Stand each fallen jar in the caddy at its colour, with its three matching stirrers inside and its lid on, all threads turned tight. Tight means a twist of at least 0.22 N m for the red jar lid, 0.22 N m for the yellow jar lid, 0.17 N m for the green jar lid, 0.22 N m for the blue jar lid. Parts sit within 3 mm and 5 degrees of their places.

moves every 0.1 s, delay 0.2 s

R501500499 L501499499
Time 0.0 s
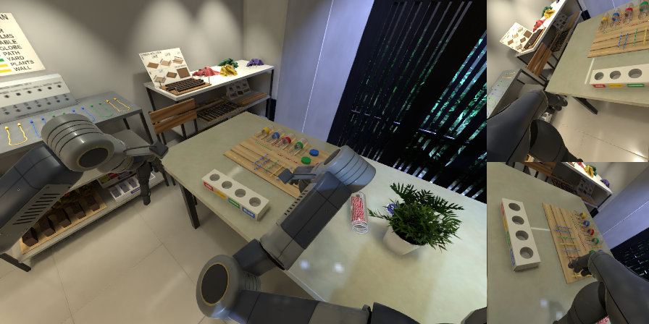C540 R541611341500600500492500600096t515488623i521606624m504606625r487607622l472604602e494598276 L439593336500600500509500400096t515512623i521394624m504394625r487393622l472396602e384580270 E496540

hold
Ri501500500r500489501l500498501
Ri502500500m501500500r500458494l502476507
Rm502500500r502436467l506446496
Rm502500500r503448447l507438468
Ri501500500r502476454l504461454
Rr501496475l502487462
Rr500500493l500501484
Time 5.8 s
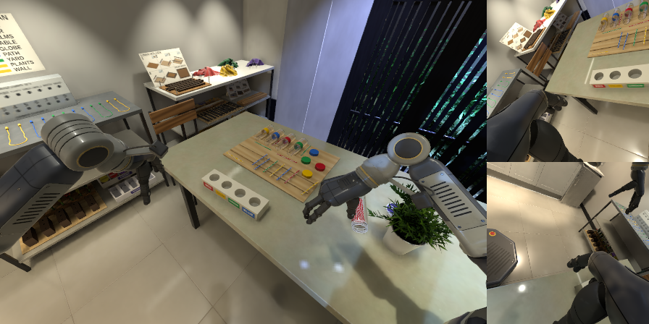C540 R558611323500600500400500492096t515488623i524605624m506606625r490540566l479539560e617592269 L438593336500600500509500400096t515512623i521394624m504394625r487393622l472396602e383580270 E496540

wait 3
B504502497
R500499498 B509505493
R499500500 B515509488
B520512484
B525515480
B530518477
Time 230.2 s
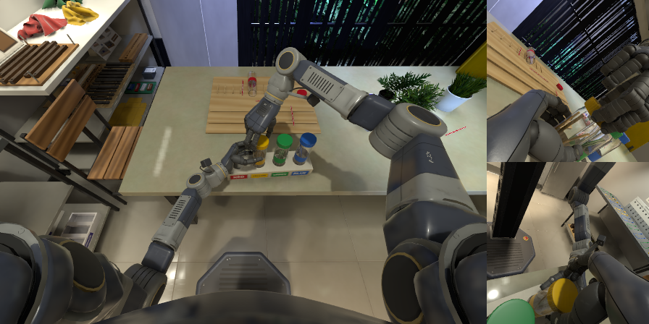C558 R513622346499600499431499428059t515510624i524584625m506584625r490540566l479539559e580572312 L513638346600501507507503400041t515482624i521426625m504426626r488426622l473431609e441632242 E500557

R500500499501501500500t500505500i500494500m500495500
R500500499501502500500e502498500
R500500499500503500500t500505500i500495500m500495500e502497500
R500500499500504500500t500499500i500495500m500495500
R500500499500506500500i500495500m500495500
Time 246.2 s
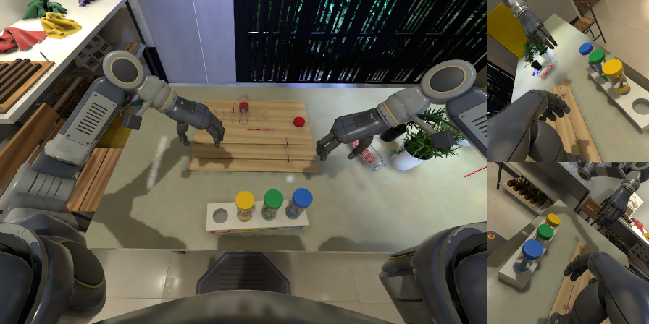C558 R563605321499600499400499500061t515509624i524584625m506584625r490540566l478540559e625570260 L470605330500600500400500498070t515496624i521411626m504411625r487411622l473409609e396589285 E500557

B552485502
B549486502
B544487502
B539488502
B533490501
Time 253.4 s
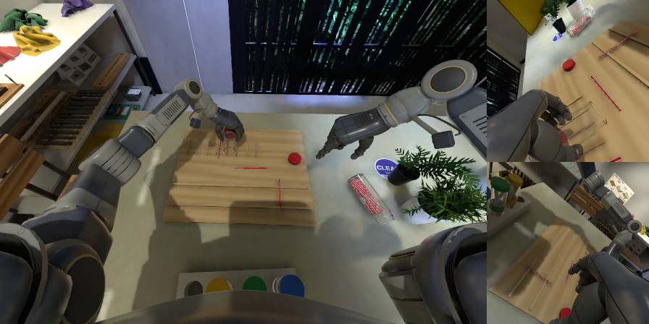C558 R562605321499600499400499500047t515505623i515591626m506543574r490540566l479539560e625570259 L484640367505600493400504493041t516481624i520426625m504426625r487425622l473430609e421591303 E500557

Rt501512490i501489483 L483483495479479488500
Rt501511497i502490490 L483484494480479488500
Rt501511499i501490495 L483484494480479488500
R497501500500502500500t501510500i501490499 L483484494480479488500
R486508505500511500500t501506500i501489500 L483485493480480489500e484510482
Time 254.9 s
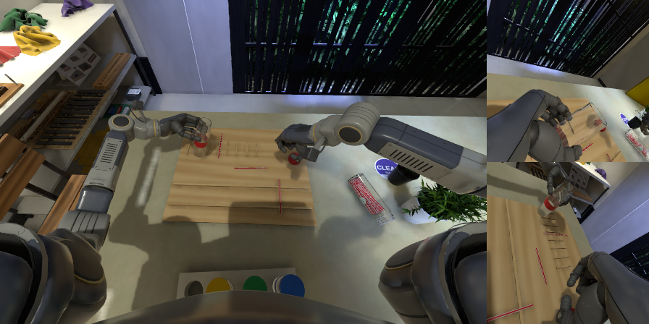C558 R530625335500600499437501578006t517531606i518560607m506543573r490540565l478539559e615574282 L461626356593527474479481404041t514482624i520426625m504426625r488425622l473430610e408617264 E500557

R463524517501531499500i500501500 L488510491482483490500
R466530515501528499500 L490507492485485491500
R471536513501523499500e452526522 L493505493489489493500t502462487l499501500
R483537508501515499500e468520510 L497503496494494497500
R494534502501507500500e485515500 L500500498498498499500
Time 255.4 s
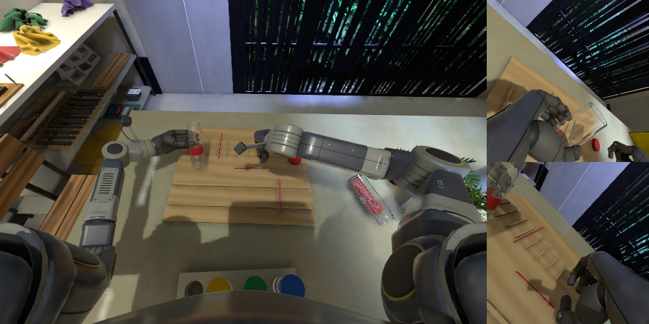C558 R510640344500600499487501599008t517531606i518563608m506543575r490540566l478540559e589591300 L455631353600504502504453412041t514482624i520426625m504426625r488425622l473430610e416625249 E500557

R500522500501502500500e495510497 L501499499
hold
hold
hold
hold
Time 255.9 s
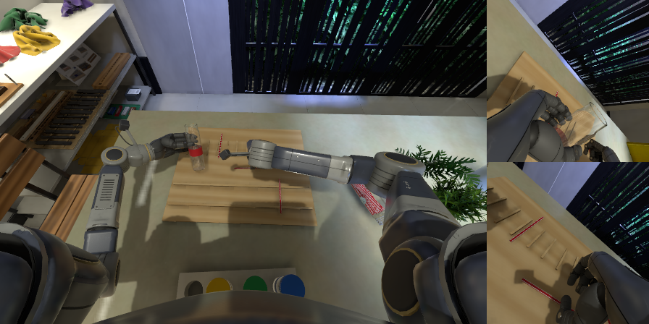C558 R507652346500600500497500600008t517531606i518563608m506543575r490540566l478540559e585595300 L454631353600502506506450414041t514482624i520426625m504426625r488425622l472430610e416625249 E500557

hold
R501500499 L501500498
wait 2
R501499499 L501499499
hold
R501501499
R502515499
R502531499
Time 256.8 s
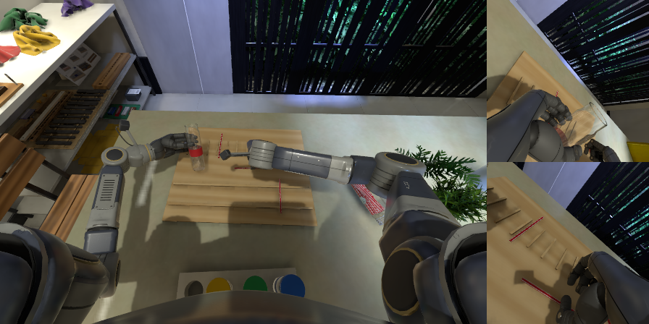C558 R508652346500600500497500600008t517531606i518563608m506543575r490540566l478540559e585595300 L454631353600502506506450414041t514482624i520426625m504426625r488425622l472430610e417625249 E500557

R502533499e497511493
R501526499e497507495
R501514499e498505497
Re500502499
hold
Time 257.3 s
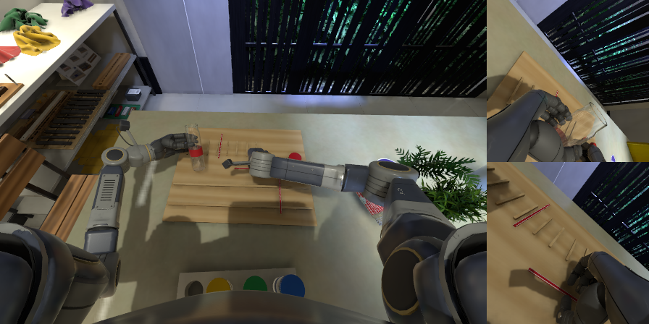C558 R508666346500600500497500600008t517531606i518563608m506543575r490540566l478540559e584601297 L454631352600502506506450414041t514482624i520426625m504426625r488425622l472430610e417625249 E500557

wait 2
R500500499
R500501499
R500501499
R500501499 Lt503461487i501521495m500513497r500506499l501502499
hold
R500501499
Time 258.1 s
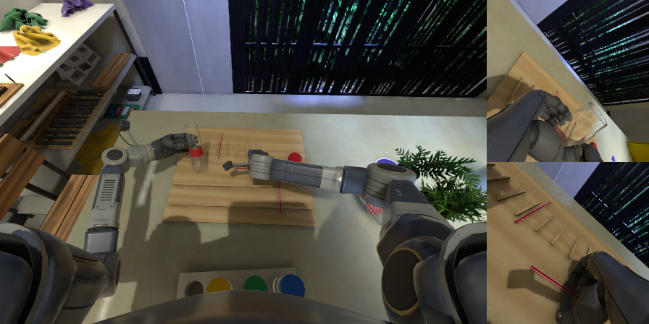C558 R508667346500600500497500600007t517531606i518563607m506543575r490540566l478540559e584601297 L454631353600502506506450414041t515482624i521426625m504426626r488425622l473431609e417625249 E500557

hold
Ri499500501
hold
hold
Rt500505500i500495501
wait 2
Rt500502500i501494500
hold
Rt500501500i501495500
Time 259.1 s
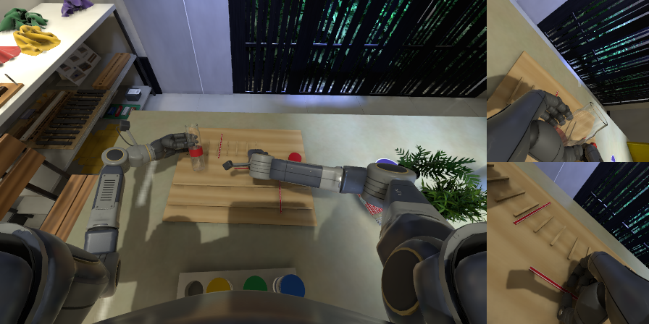C558 R508667346500600501497500600001t517535606i518560608m506543575r490540566l478540559e584601297 L454631353600502506506450414041t515482624i522426626m504426626r488426622l473431609e417625249 E500557

Rt500502500i500495500
Ri500495500
Rt500503500i500495500 Ll499500500
Rt500504500
Rt500501499i500498499m500500499
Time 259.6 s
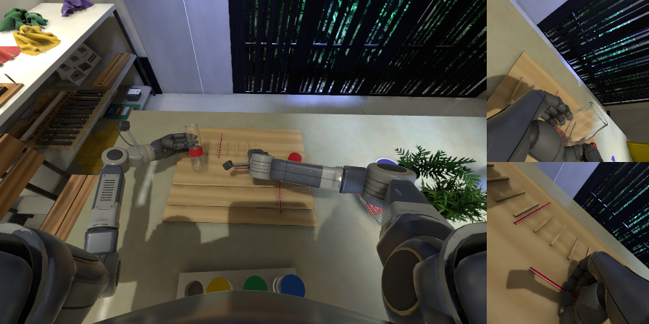C558 R508666346500600501497499600000t517537607i519554609m506543575r490540566l478540559e584601297 L454631353600502506506450414041t515482624i522426626m504426626r488426622l473431609e417625249 E500557

R500502497t501503497i501496497m500500497r500500497l500500498
Ri501495497l501500497
R500501498t501504498m500500497r500500497
Ri501495498m500500497r500500497l501501498
Rm500500497r500500497l500500498
Rm500500497l500500498
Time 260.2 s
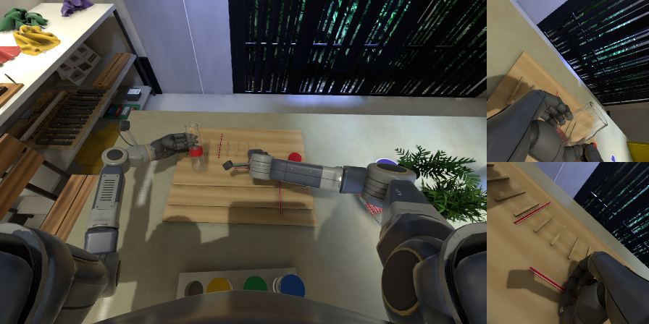C558 R508667346500600500497500600000t518537606i519554608m506543571r490540563l479540557e584601297 L454631353600502506506450414041t515482624i522426626m504426626r488425622l472431609e417625249 E500557

R500502498m500500497r500500497l500500498
hold
R500501498m500500497r500501498l500501498
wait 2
R500494498t500506497i501494497m500501499r499501499
R500489498t500507497i501493497m500501499l500501499
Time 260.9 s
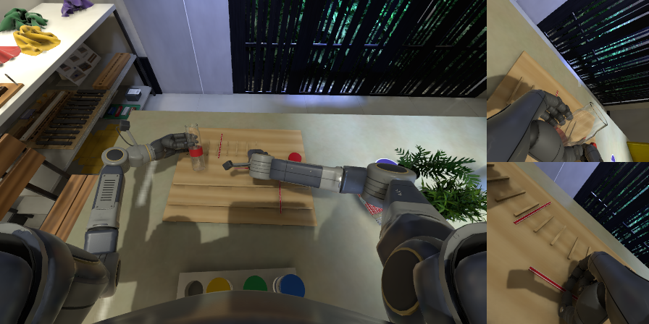C558 R508667346500600500497500600000t518537607i519554608m506543565r490541558l478541553e584601297 L454631353600502506506450414041t515482624i522426626m504426626r488425622l472431609e417625249 E500557

R501487499t501507496i501493496r500501498
R501486499m500501499l500501499
R501486499m500501499r500501499l500500499 Li499521494m501513496l501501500
R500487499
R500492499m500500499
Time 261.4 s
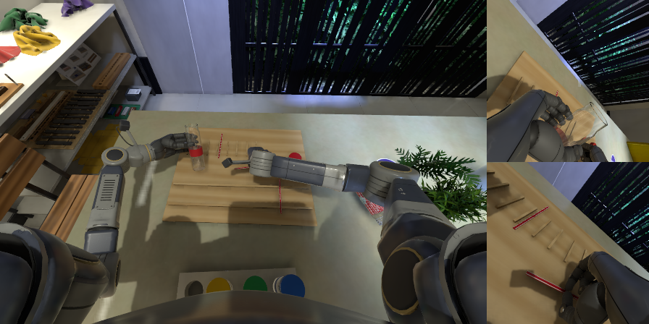C558 R508661346500600500497500600000t517537607i519554609m507545564r490542556l478542552e585599297 L454631353600502506506450414041t515482624i522426626m504426626r488425622l472431609e417625249 E500557

hold
hold
R498474501502497499500e501486509
R493451504504493497500e501474517
R485450509507485493500e494470521
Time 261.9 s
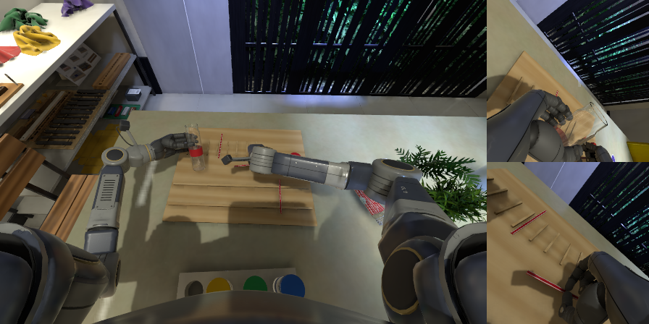C558 R508657345501600500497500600000t517537607i519554609m507545563r490542556l478542551e585596299 L454631353600502506506450414041t515482624i522426625m504426626r488426622l473431609e417625249 E500557

R477459513511478490500e488470522
R473465515513475488500e486470521
R474468515513474488500e487471517
R475469515513474488500e489470514
R475470515513474488500e489470512
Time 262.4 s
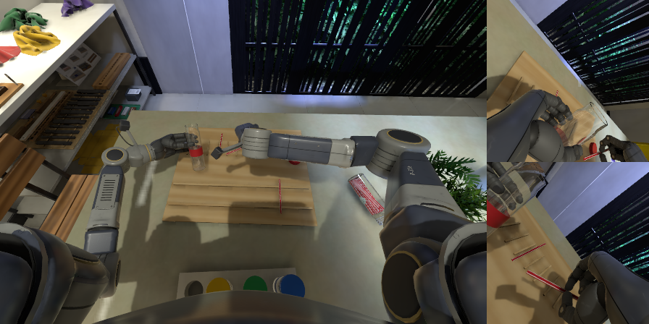C558 R498633353513597521460486591000t517537607i519554609m507545563r490542556l478542551e580579310 L454631353600502506506450414041t515482624i522426625m504426626r488426622l473431609e417625249 E500557

R475470514513474488500e492472509
R476470515514474489500e493472507
R476470515514474489500e492470506
R476470515513474488500e491468505
R477470515513474488500e490466503
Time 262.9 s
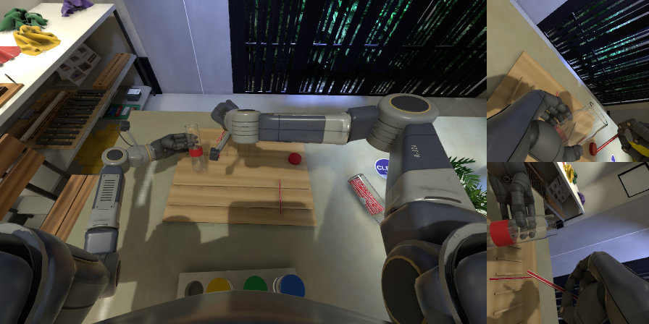C558 R483616363516584553419481555000t517537607i519554609m507545563r490542556l478542551e574562315 L454631352600502506506450414041t515482624i522426625m504426626r488426622l473431609e417625248 E500557

R476471515513475489500
R470476513512477490500
R462482509510480491500
R460493502506487495500e466490504
R464503496e468502504
